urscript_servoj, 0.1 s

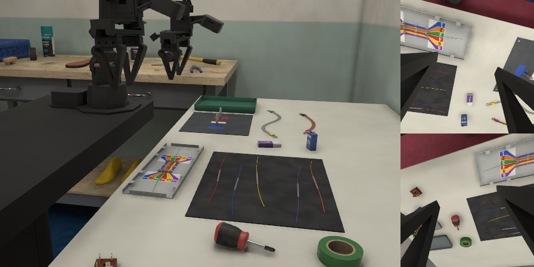R joints 56 24 62 -5 95 56, 340 -91 228, 6 -6 -100, 2 100 -6, 66. L joints 41 8 90 0 82 38, 360 210 199, -1 1 -100, 4 100 1, 66. Camera 595 -742 347, -17 94 -30, 98 18 1
servoj([0.9698, 0.4137, 1.0905, -0.0810, 1.6564, 0.9816]) # right
rq_move(0) # right
servoj([0.7133, 0.1475, 1.5743, -0.0005, 1.4324, 0.6701]) # left
rq_move(0) # left

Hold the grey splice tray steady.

rq_move(24) # right
rq_move(21) # left
